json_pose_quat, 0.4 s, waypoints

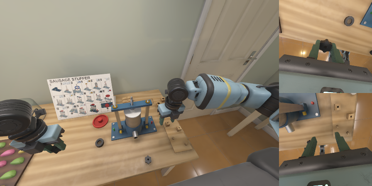R 422 -217 936, 0 0 -100, 6 -100 0, 54. L 387 278 954, 0 0 -100, 2 -100 0, 32. Base. Head -12 40. Camera 177 -18 1364, 75 -16 -64, -21 -98 0
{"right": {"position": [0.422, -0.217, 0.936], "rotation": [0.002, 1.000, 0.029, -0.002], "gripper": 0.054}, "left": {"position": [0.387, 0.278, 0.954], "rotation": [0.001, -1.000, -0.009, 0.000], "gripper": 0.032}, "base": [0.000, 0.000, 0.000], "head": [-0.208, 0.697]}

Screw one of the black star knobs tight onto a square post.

{"right": {"position": [0.422, -0.216, 0.936]}, "left": {"position": [0.419, 0.214, 1.081], "rotation": [0.001, -0.967, -0.256, 0.000], "gripper": 0.023}, "head": [-0.210, 0.696]}
